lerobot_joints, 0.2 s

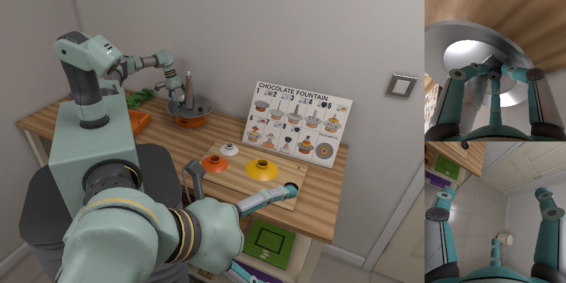R joints 95 116 -35 135 -88 92 -126, 258 -403 447, 80 19 -57, 46 -81 36, 142, tips 0 -82 147, 71 41 147, -71 41 147. L joints 53 87 -61 63 133 -92 -56, 371 680 96, 19 -17 -97, -53 81 -25, 26, tips 0 21 146, 17 -12 146, -19 -10 147. Torso joints 411. Camera 103 -636 820, 26 76 -59, 95 -32 0
{"right_j1.pos": 95.0, "right_j2.pos": 115.6, "right_j3.pos": -35.0, "right_j4.pos": 134.9, "right_j5.pos": -87.8, "right_j6.pos": 92.4, "right_j7.pos": -125.8, "right_grip.pos": 100, "right_thumb_x.pos": 0.0, "right_thumb_y.pos": -81.8, "right_thumb_z.pos": 146.7, "right_index_x.pos": 70.7, "right_index_y.pos": 40.7, "right_index_z.pos": 146.7, "right_middle_x.pos": -70.7, "right_middle_y.pos": 40.7, "right_middle_z.pos": 146.7, "left_j1.pos": 53.5, "left_j2.pos": 87.0, "left_j3.pos": -60.9, "left_j4.pos": 63.3, "left_j5.pos": 133.1, "left_j6.pos": -91.7, "left_j7.pos": -56.1, "left_grip.pos": 19, "left_thumb_x.pos": 0.0, "left_thumb_y.pos": 21.0, "left_thumb_z.pos": 145.6, "left_index_x.pos": 17.5, "left_index_y.pos": -11.6, "left_index_z.pos": 145.6, "left_middle_x.pos": -19.3, "left_middle_y.pos": -9.7, "left_middle_z.pos": 146.7, "t1.pos": 411.2}

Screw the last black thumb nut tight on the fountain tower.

{"right_j1.pos": 95.0, "right_j2.pos": 115.6, "right_j3.pos": -35.0, "right_j4.pos": 134.9, "right_j5.pos": -87.9, "right_j6.pos": 92.4, "right_j7.pos": -125.8, "right_grip.pos": 100, "right_thumb_x.pos": 0.0, "right_thumb_y.pos": -81.8, "right_thumb_z.pos": 146.7, "right_index_x.pos": 70.7, "right_index_y.pos": 40.7, "right_index_z.pos": 146.8, "right_middle_x.pos": -70.7, "right_middle_y.pos": 40.7, "right_middle_z.pos": 146.8, "left_j1.pos": 53.8, "left_j2.pos": 87.0, "left_j3.pos": -61.2, "left_j4.pos": 63.2, "left_j5.pos": 133.4, "left_j6.pos": -91.8, "left_j7.pos": -22.4, "left_grip.pos": 21, "left_thumb_x.pos": 0.0, "left_thumb_y.pos": 22.3, "left_thumb_z.pos": 145.6, "left_index_x.pos": 18.0, "left_index_y.pos": -12.6, "left_index_z.pos": 145.4, "left_middle_x.pos": -19.5, "left_middle_y.pos": -9.6, "left_middle_z.pos": 146.6, "t1.pos": 411.1}
